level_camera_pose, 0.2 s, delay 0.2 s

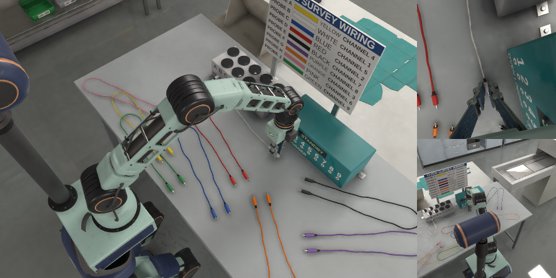R 220 1114 673, 0 100 0, 80 0 60, 10. Base. Camera 1134, -2 84 55, 100 2 0
R555779418500600500580500560010 B500500500

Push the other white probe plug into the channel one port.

R555776418500600500580500560000
